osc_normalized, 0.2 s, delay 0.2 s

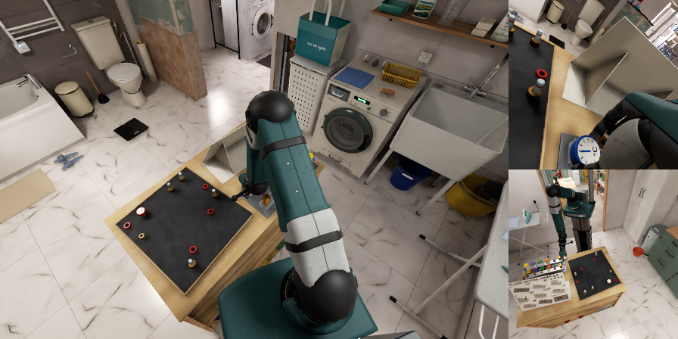R 546 16 144, 0 0 -100, 100 0 0, 21, tips 16 21 125, 15 70 125, 7 45 63. Base. Head -18 52. Camera 12 150 1001, 59 -19 -79, -31 -95 0

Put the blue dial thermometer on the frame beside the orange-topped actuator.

[0.004, -0.280, -0.022, -0.006, 0.001, -0.146, 0.88, 0.000, 0.000, 0.000, 0.000, 0.000, 0.000, 0.000, 0.000, 0.000, 0.000, 0.000, 0.000, 0.000, 0.000]
